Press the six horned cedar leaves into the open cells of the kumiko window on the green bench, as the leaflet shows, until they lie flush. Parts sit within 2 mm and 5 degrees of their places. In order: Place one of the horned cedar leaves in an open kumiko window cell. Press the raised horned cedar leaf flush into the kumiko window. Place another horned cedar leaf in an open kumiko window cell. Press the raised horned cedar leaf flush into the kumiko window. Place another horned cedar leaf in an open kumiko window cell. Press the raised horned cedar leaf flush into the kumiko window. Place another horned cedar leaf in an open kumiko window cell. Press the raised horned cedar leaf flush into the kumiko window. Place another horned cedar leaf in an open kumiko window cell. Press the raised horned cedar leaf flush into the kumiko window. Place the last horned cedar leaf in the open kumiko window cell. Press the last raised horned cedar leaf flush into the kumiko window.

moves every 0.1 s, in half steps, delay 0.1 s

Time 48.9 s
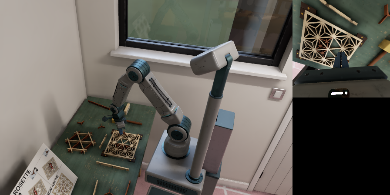C536 R472789538509600504468499595002e496652510

R528528464
R518518478
R509510489
hold
hold
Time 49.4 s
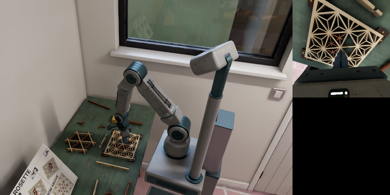C536 R479796529509599505468499595002e493653508

hold
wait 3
R500504500
R502508500500500498500
R502512500500500496500
R500512500
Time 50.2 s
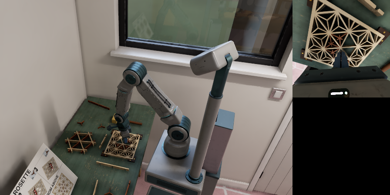C536 R479797529510599504468499595002e492654508

R494508499
R492502497498500504500
R494500497497500510500
R496502502494500517500
R496502502496502515500
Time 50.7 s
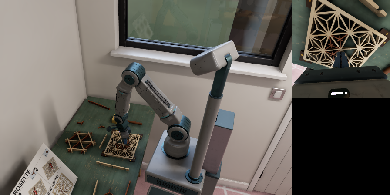C536 R478799528508600503468499595002e491655510

R498502500499504508500
R498502498498506504500
R498504498498506504500
R498504500498500504500
R498504502498496502500
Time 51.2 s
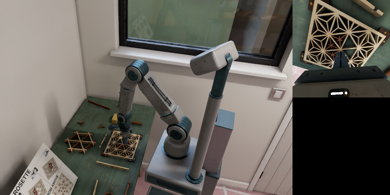C536 R478799528501600501471499596002e495654516

R498506502
R500510502500500502500
R500512502500502502500
R500516502
hold
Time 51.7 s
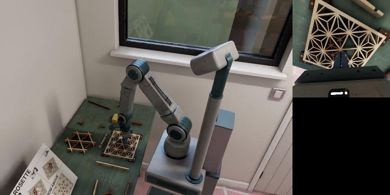C536 R478799528500600500470499595002e495655518

hold
hold
R500506502
R500502502500500500515
R500500502500500500507
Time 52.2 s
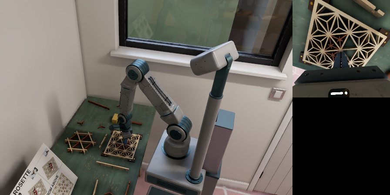C536 R478800528500600500470500595002e495655518

hold
hold
R502498500
R500488500
R500478500
R508480501502500500500
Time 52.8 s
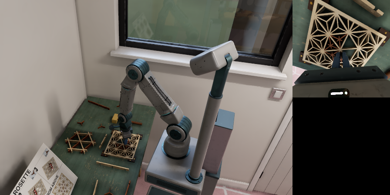C536 R478799528500600500470500595008e496654518

R517492506502500500503
R521500508500500500503
R521506508500500498497
R513514505
R504520500
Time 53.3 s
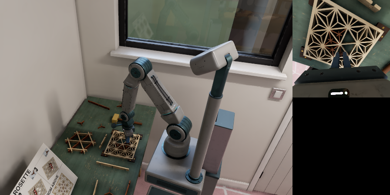C536 R482797530500600501470499595007e499652518

R500522500
R500528500
R498532500500500500500
R498534500
hold
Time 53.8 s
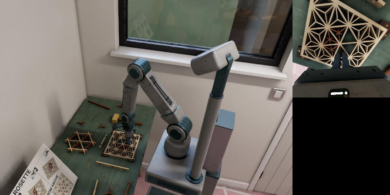C536 R483799530500600501470499595005e497654519

hold
R498506500
R494486503
R477458511498504502500
R456434521498508504505e537462473
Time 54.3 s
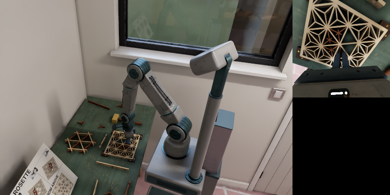C536 R482799530500600501470499595005e497654519

R430440535499512506500
R408458543497514506508
R401476550497516506500
R399488552497516508504
R397496550499518510500
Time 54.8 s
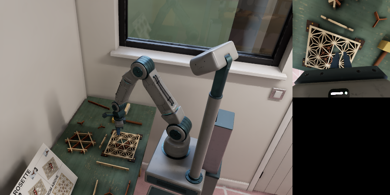C536 R463786540495600499480500598013e501650516

R395500551499518510503
R395502551499516510500
R397500550499516510500
R397500550499518510500
R397500552499518510500
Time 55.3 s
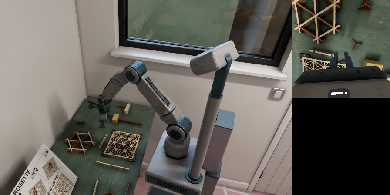C536 R436786554487599500496500600020e491660522

R397502552501516510500
R397502552501512508500e455566509
R399510550501508506500
R403518550
R417524544
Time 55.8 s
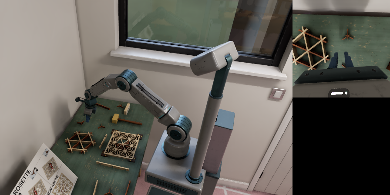C536 R409786568480598502509500600020e480678526

R434526536
R454522524
R472516515
R485508508
hold
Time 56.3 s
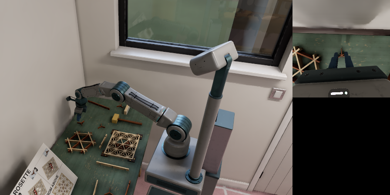C536 R393792576480598502509500600020e472699531

R500500500
hold
hold
hold
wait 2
R502512500
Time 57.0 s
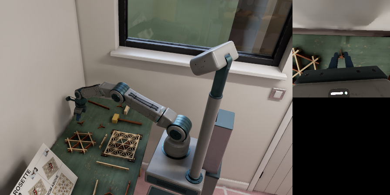C536 R392792576479598502509500600020e472700531

R502526498
R500532498
R500528500
R500522500
R500518500
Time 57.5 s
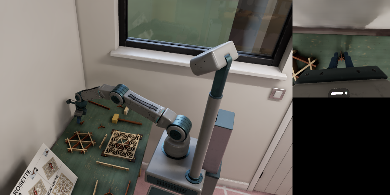C536 R393799576479598502509500600020e471703531

hold
hold
hold
hold
R500500500500502500480
hold
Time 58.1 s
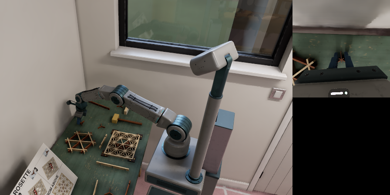C536 R392801576479598502509500600020e471705532

R500500500500500500500
hold
R500498500
R500486500
R500472500
